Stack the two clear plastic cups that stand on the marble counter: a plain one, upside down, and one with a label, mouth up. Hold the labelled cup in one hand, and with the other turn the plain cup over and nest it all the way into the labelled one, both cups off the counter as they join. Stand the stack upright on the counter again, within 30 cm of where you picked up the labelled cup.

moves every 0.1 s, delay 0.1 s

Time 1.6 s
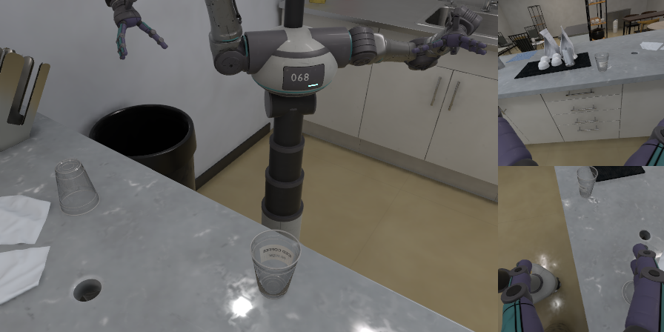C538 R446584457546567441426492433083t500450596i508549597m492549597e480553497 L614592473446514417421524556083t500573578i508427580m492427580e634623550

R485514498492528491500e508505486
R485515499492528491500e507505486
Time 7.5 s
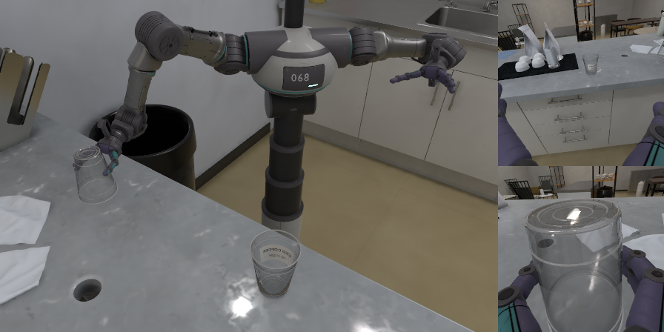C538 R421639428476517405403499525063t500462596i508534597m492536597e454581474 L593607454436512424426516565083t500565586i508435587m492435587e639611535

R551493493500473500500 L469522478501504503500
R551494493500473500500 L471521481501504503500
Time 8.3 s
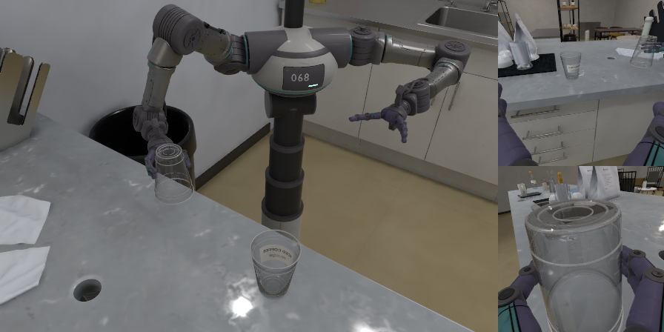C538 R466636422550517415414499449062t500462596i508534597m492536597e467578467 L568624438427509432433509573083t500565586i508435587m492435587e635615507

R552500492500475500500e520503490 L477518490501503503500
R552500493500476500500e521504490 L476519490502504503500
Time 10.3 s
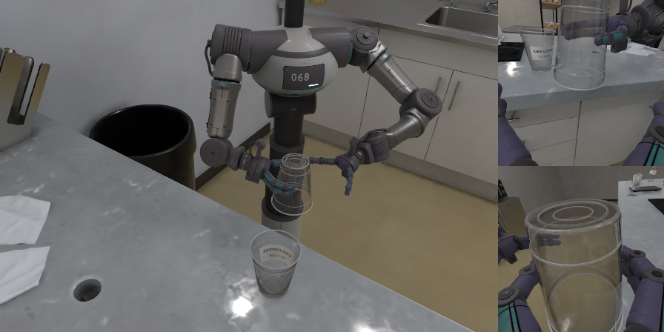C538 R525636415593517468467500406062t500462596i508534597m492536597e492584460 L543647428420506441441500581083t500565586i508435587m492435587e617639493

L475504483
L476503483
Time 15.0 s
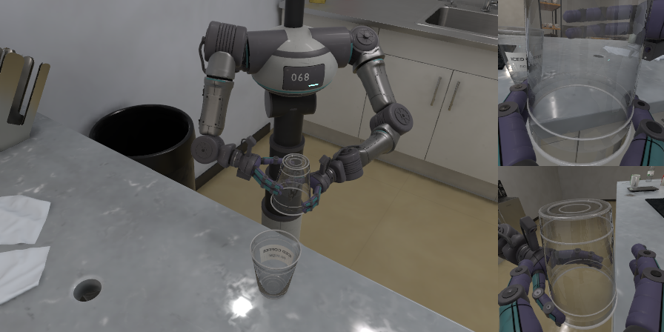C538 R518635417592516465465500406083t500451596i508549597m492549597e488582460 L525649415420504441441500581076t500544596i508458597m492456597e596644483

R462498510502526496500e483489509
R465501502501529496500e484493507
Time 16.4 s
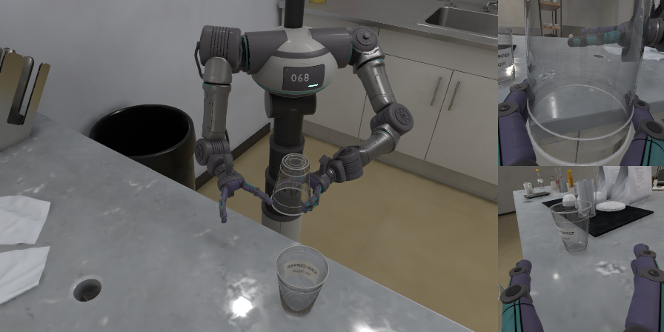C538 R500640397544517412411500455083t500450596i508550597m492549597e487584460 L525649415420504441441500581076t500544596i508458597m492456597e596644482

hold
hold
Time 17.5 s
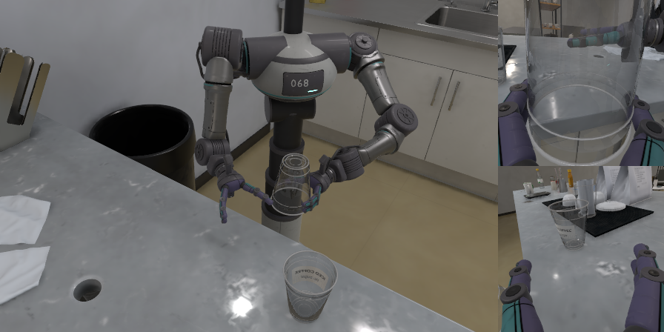C538 R500641396544517412411500455083t500450596i508550597m492549597e488585461 L525649415420504441441500581076t500544596i508458597m492456597e599643480

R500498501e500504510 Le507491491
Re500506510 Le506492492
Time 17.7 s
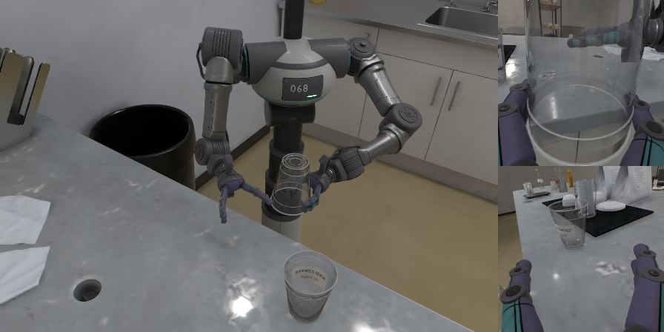C538 R500640396544517412411500455083t500450596i508550597m492549597e488586463 L525649415420504441441500581076t500544596i508458597m492456597e601641478

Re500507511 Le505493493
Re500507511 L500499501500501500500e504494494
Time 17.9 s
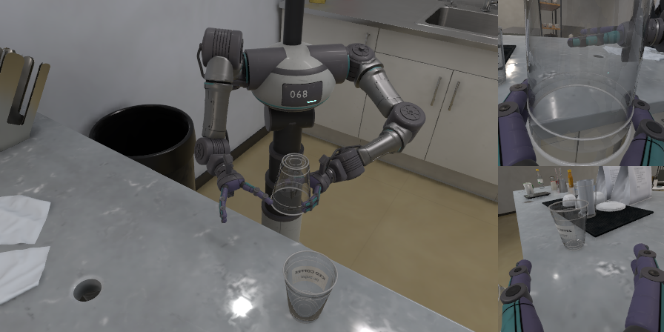C538 R500640396544517412411500455083t500450596i508550597m492549597e488588466 L525649415420504441441500580076t500544596i508458597m492456597e602639475

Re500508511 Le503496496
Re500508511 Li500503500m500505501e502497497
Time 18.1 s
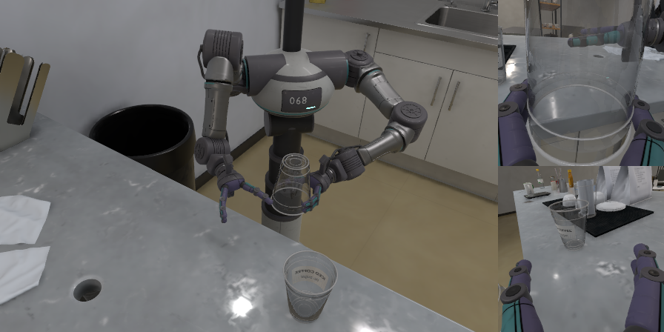C538 R500640397544517412411500455083t500450596i508550597m492549597e488590469 L525649415419504441441500581076t500544596i508458597m492456597e603638474

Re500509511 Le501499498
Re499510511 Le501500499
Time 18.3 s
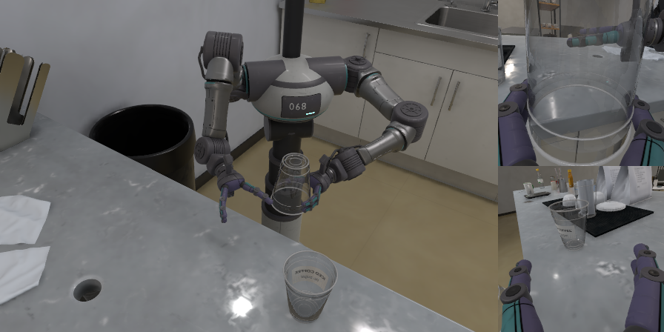C538 R500640396544517412411500455083t500450596i508550597m492549597e488592471 L525649415419504441441500581076t500544596i508458597m492456597e603638474

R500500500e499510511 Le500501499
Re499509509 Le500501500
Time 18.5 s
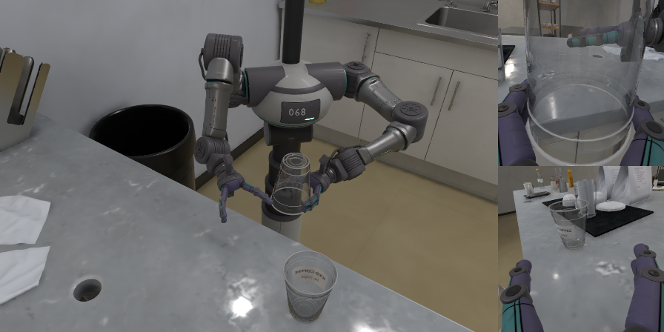C538 R500640396544517412411500455083t500450596i508550597m492549597e487593472 L525649415419504441441500581076t500544596i508458597m492456597e603638474

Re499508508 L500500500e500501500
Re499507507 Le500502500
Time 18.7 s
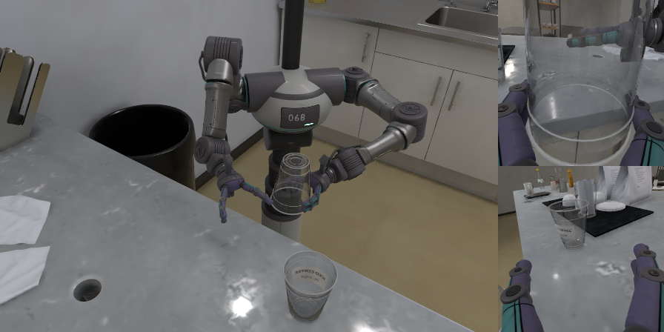C538 R500640396544517412411500455083t500450596i508550597m492549597e487596475 L525649415419504441441500581076t500544596i508458597m492456597e603638474

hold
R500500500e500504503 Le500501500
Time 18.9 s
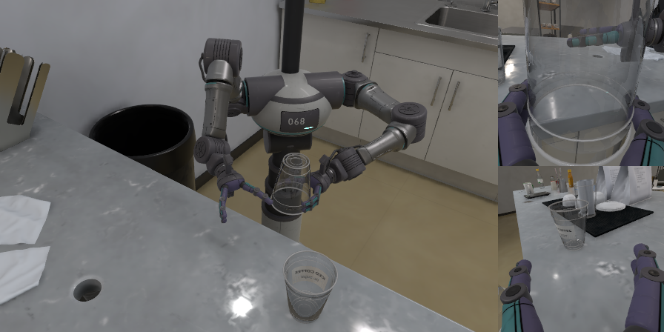C538 R500640396544517412411500455083t500450596i508550597m492549597e487596476 L525649415419504441441500581076t500544596i508458597m492456597e603639474

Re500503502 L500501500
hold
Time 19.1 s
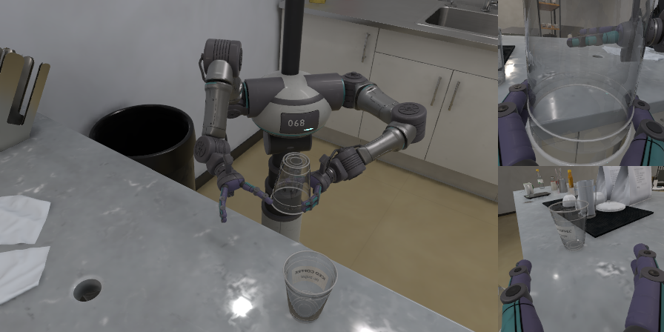C538 R500640396544517412411500455083t500450596i508550597m492549597e487597476 L525648415419504441441500581076t500544596i508458597m492456597e603639474

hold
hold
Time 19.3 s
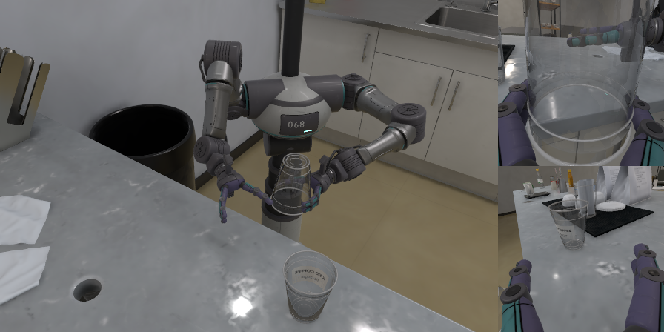C538 R500640396544517412411500455083t500450596i508550597m492549597e487598477 L525649415419504441441500581076t500544596i508458597m492456597e603639474

R508505495 L501500502
R516509489 L504500504
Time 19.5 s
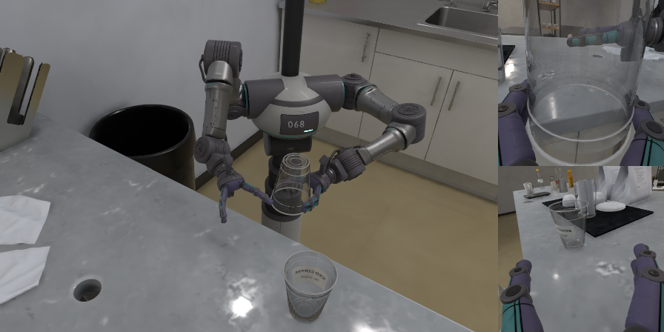C538 R501641396544517412411500455083t500450596i508550597m492549597e487597477 L525649415419504441441500581076t500544596i508458597m492456597e603639474

R521512483500498501500 L510500507
R524513479500497500500 L516500511
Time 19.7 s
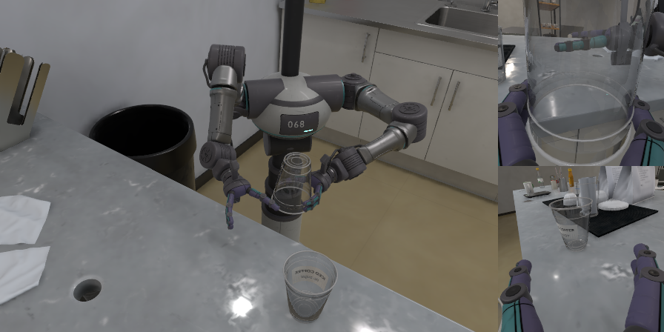C538 R506644392545517412411500454083t500450596i508550597m492549597e490601473 L527649417419504441441500581076t500544596i508458597m492456597e605638475

R525514476500497500500 L522500517
R524514474499497500500 L527500520
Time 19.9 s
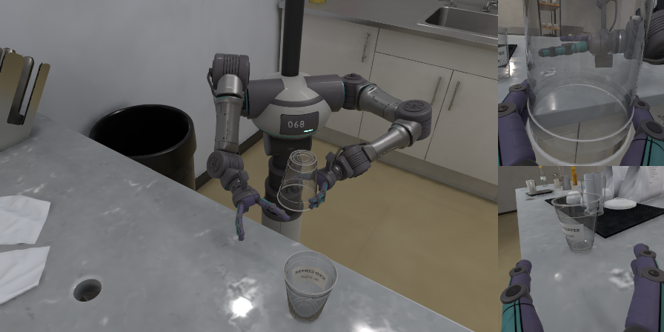C538 R511647387547517413412500452083t500450596i508550597m492549597e493606468 L532649420419504441441500581076t500544596i508458597m492456597e610637478

R522512472498499499500 L527499520e529500520
R520511471497501498500 L523500517e524504518
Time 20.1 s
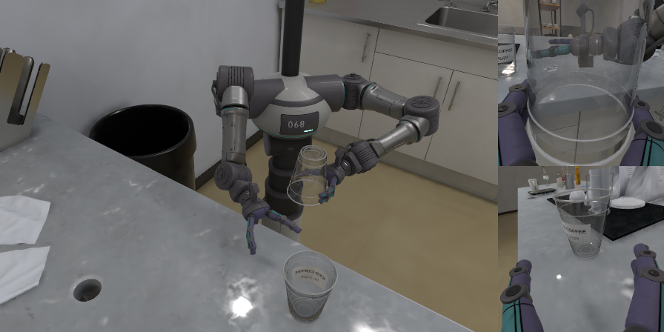C538 R516649381548516414413500451083t500450596i508550597m492549597e495611464 L537649424419504441441500581076t500544596i508458597m492456597e616637482

R518508471497503498500 L514500511e513501511
R514506471497505499500 Le506501505
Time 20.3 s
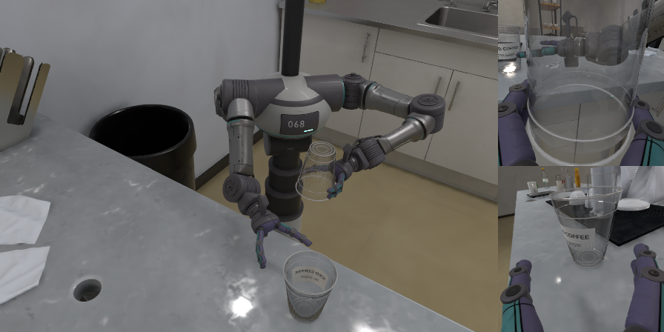C538 R519651376547514413412500452083t500450596i508550597m492549597e496615462 L541649427419504441441500581076t500544596i508458597m492456597e618638484

R511504474497507499500 L501499501
R509502477497508499500
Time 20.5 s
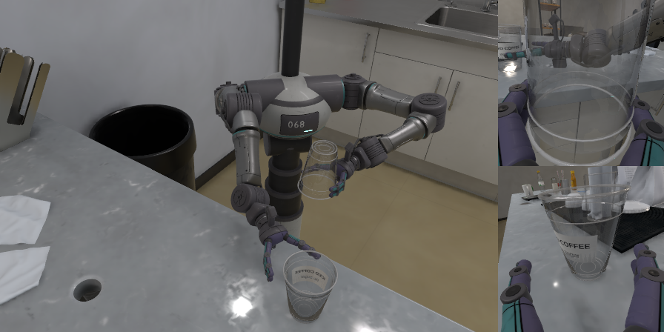C538 R523652369542511410410500457083t500450596i508550597m492549597e499625458 L541649427419504441441500581076t500544596i508458597m492456597e620638485

R508501480498508499500
R506500484498508500500t500502500i500498500m500498500
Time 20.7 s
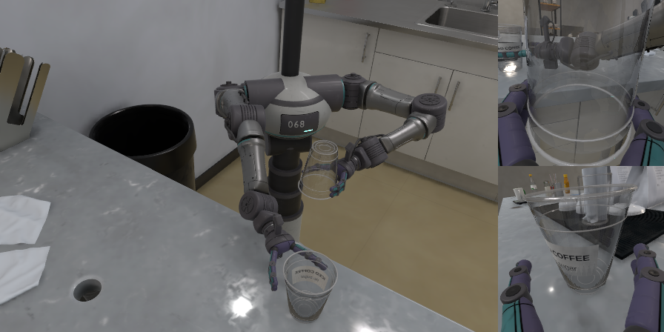C538 R524653365538510408408500461083t500450596i508550597m492549597e500628457 L541649427419504441441500581076t500544596i508458597m492456597e620638485

R505500488499506500500t500504501i500497501m500497501
R504499492499504500500t500505502i500496501m500496501
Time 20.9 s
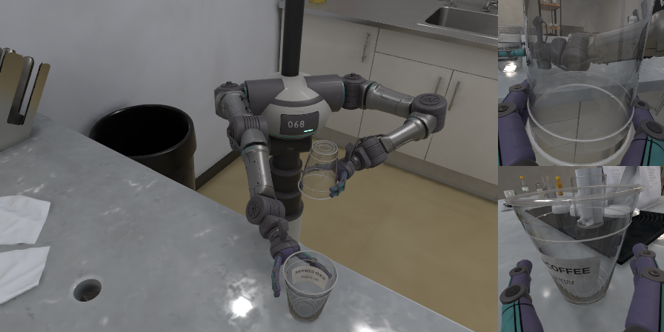C538 R526653362533509406406499467083t500452596i508548597m492547597e502638456 L541649427419504441441500581076t500544596i508458597m492456597e620638485

R500499495499503499500t500501500i500499500m500500499
Rt500503501i500498501m500497501
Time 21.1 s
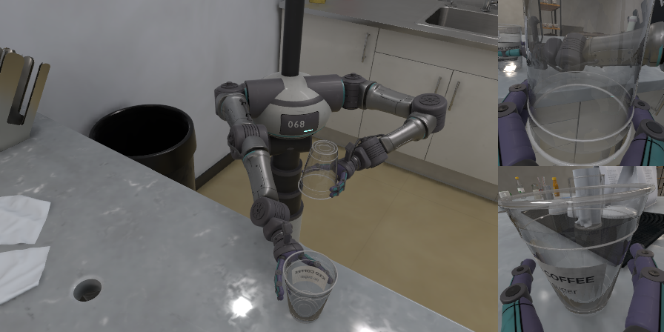C538 R526653360531509405405500469081t500454597i508546598m492546597e501643455 L541649427419504441441500581076t500544596i508458597m492456597e620638485

R500499500t500498499i500501499m500501499
Rt500498499
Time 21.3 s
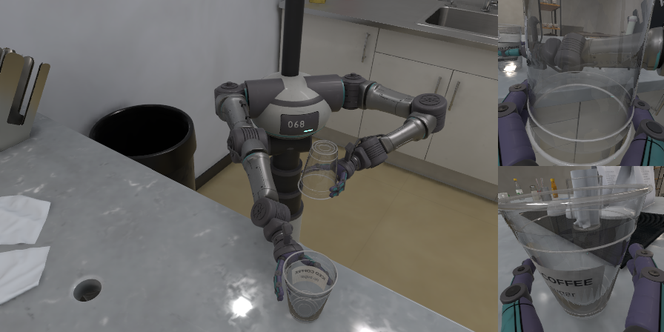C538 R526653360530508405405500470080t500455597i508546598m492545597e501643455 L541649427419504441441500581076t500544596i508458597m492456597e620638485

Rt500498499
hold
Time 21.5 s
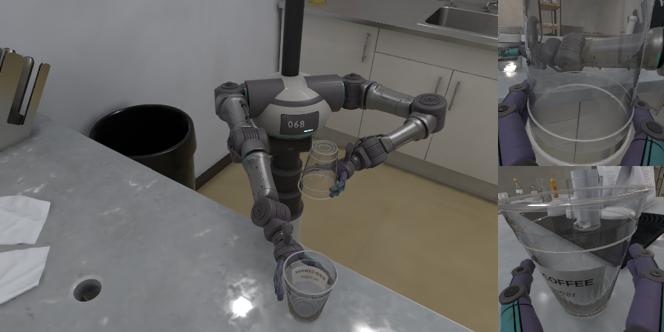C538 R526653360530508405405500470079t500454596i508545597m492545597e501643455 L541649427419504441441500581076t500544596i508458597m492456597e620638485

Rt500503500i500497500m500497500
Rt500505500i500495500m500495500 L500500500
Ri500495500m500495500
Rt500504500i500495500m500495500
Ri500495500m500495500
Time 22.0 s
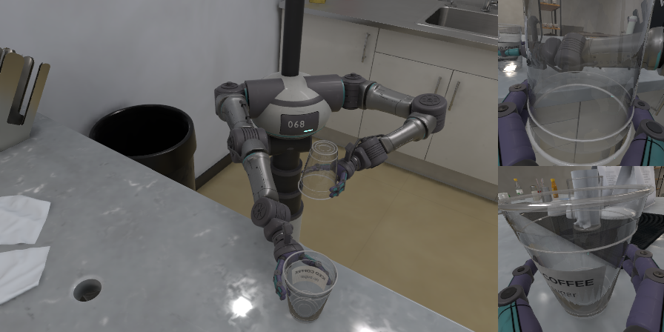C538 R526653360530508405405500470072t500458596i508541597m492541597e501643455 L541649427419504441441500581076t500544596i508458597m492456597e620638485

Rt500502500i500495500m500495500
Rt500503500i500495500m500495500
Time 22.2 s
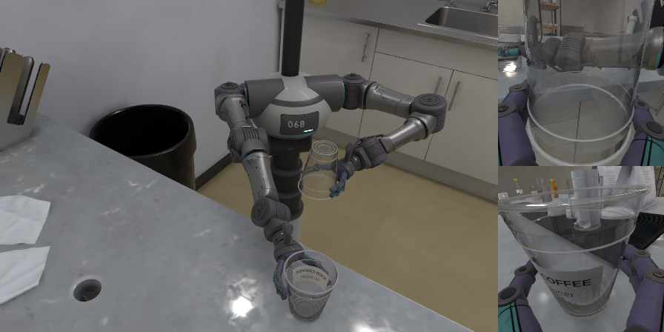C538 R526653360530508405405500470068t500459596i508538597m492537597e501643455 L541649427419504441441500581076t500544596i508458597m492456597e620638485

Rt500498500i500501500m500495500
Rm500495500
Rt500502500i500499500m500499500
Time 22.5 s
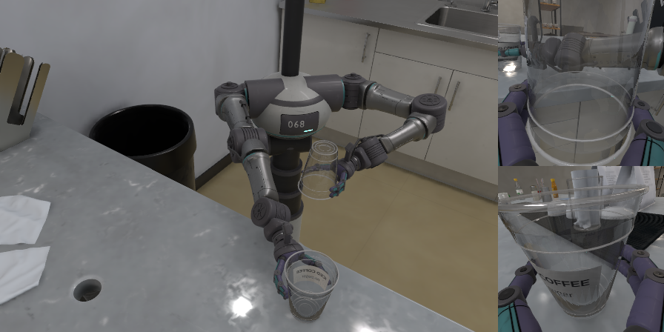C538 R526653360530508405405500470068t500457596i508539597m492535597e501643455 L541649427419504441441500581076t500544596i508458597m492456597e620638485

Rt500508501i500495501m500498501
hold
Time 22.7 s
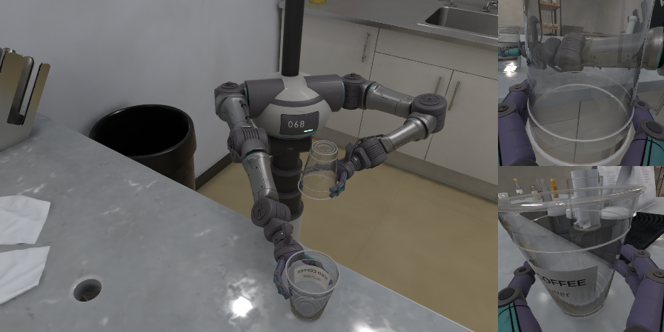C538 R526653360530508405405500470069t500457596i508539597m492534597e501643455 L541649427419504441441500581076t500544596i508458597m492456597e620638485

R497498503500499501500m500496500
R495495508500496501500i500495500m500495500e495467502
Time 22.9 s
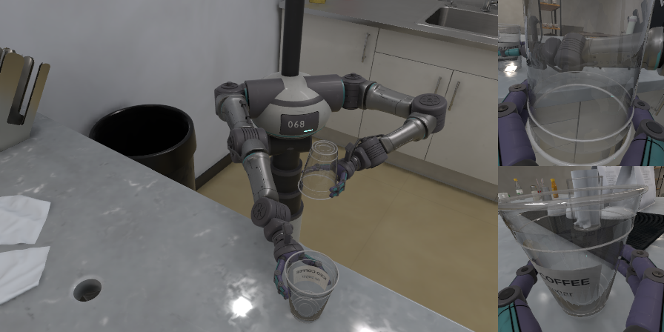C538 R526653360531508405405500469066t500460596i508538597m492535597e502641455 L541649427419504441441500581076t500544596i508458597m492456597e620638485

R492493516500493500500e489458503
R489494523500489499500
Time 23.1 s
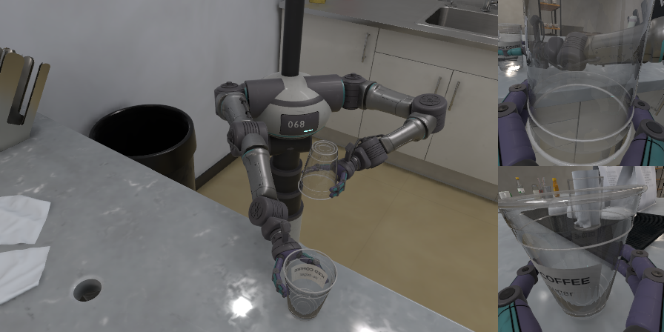C538 R525652362532509406405499467065t500460596i508538597m492535597e501637456 L541649427419504441441500581076t500544596i508458597m492456597e620638485

R487496527500487500500
R487499527500488500500
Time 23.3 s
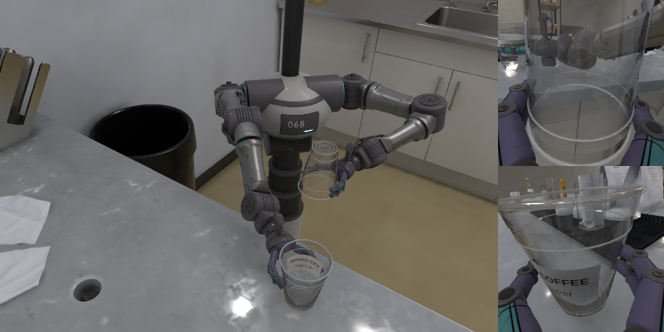C538 R522650368542508409409500458065t500459596i508537597m492535597e495624458 L541649427419504441441500581076t500544596i508458597m492456597e620638485

R489500524500492500500
R491500521501496500500e486482508
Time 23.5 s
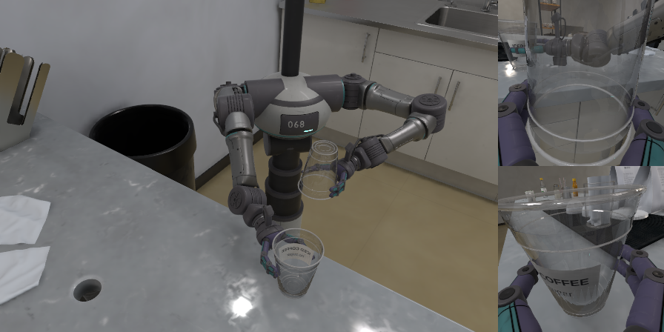C538 R520650372548508412412499452065t500460596i508537597m492534597e493621459 L541649427419504441441500581076t500544596i508458597m492456597e620638485

R494500515
hold
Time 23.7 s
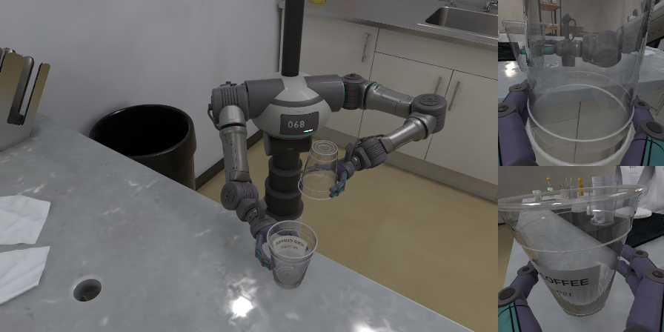C538 R518650377551508414414500449065t500460596i508537597m492534597e489616461 L541649427419504441441500581076t500544596i508458597m492456597e620638485

R499500501500500500500
hold
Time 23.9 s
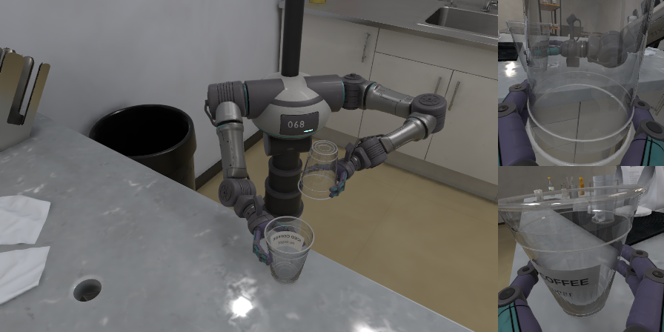C538 R517650378551508414414500449065t500460596i508537597m492534597e489616461 L541649427419504441441500581076t500544596i508458597m492456597e620638485

hold
R500498500 L500493500505500503500
R500496501 L501485499511500507500
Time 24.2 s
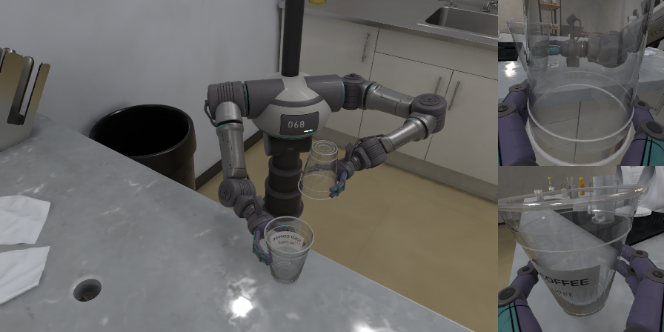C538 R517650378551508414414500449065t500460596i508537597m492534597e489616461 L541649427419504441441499581076t500544596i508458597m492456597e620637485

R500493502 L501477498516500512500
R500491503500499500500 L501472497521500515500
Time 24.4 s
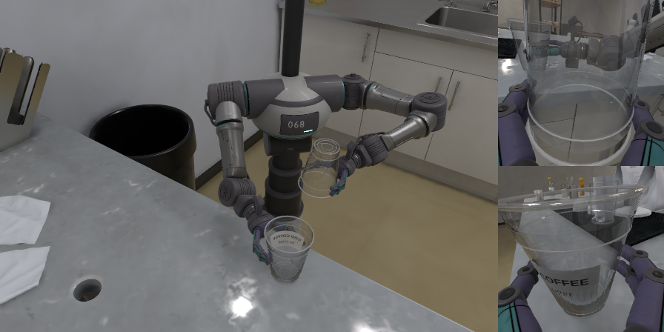C538 R517650378551508414414500449065t500460596i508537597m492534597e489616461 L541646427419505442442491581076t500544596i508458597m492456597e620636485

R500491504500497500500 L500468496524500517500
R500491505500496500500 L499467495526500518500
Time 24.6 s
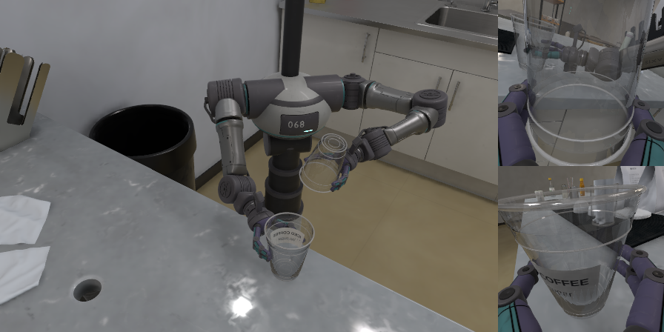C538 R517648379551508415414500448065t500460596i508537597m492534597e489614462 L542640426418505442444473578076t500544596i508458597m492456597e620634486

R500491507500494500500 L499467495527500519500
R501492508500492500500 L498467495527500519500e493488498
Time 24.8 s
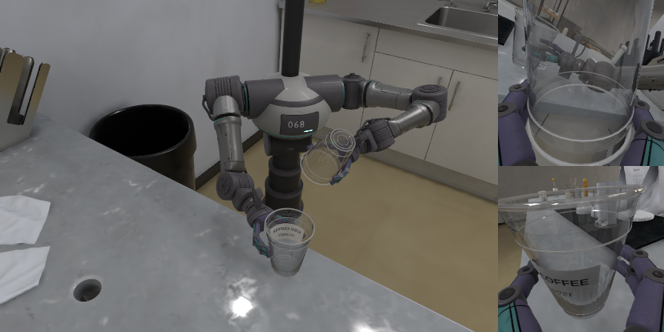C538 R517645380555508417416500445065t500460596i508537597m492534597e487612463 L541631425418504443450446568076t500544596i508458597m492456597e618628486

R500492509500491500500 L497469494526500519500t500497501i500504501m500504501
R500493510500490500500 L497471493527499520500
